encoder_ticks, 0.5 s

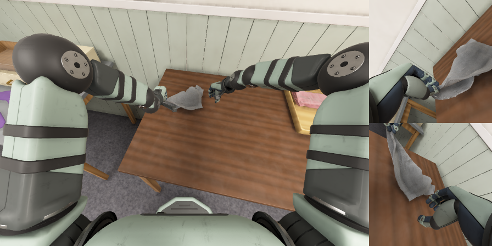R joints 128 15 20 88 7 -9 -34, 620 -148 130, 0 0 -100, 91 42 0, 31, tips 13 18 104, 18 61 105, 4 61 105, -10 61 102. L joints 129 -1 19 103 17 32 2, 623 101 126, 37 -4 -93, -93 6 -37, 0, tips 13 -31 105, 19 -42 106, 4 -43 105, -10 -39 102. Torso joints 701. Base. Head 0 55. Camera 128 -1 623, 57 0 -82, 0 -100 0
3502,2220,2279,3049,2125,1950,1659,31,13,18,104,18,61,105,4,61,105,-10,61,102,3514,2040,2263,3217,2239,2418,2068,0,13,-31,105,19,-42,106,4,-43,105,-10,-39,102,701,0,0,2048,2049,2675

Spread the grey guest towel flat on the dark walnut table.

3467,2187,2299,3021,2154,1991,1718,31,13,18,105,18,61,106,4,61,105,-10,61,102,3514,2040,2263,3216,2238,2417,2068,0,18,-67,84,14,-20,93,4,-32,99,-10,-39,102,701,0,0,2048,2048,2675
